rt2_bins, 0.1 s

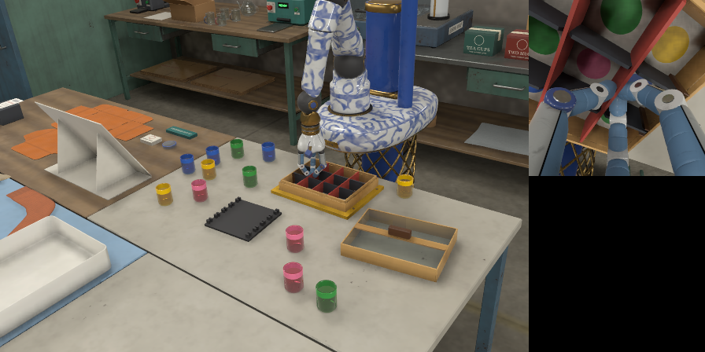R 346 50 47, 0 1 -100, 5 -100 -1, 0, tips 0 -8 146, 5 4 145, -5 4 145. Base. Camera 1557 1038 887, -62 -62 -47, -68 73 -8

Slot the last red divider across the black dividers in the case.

0 128 128 128 128 128 128 210 128 124 133 133 131 134 123 131 134 128 128 128
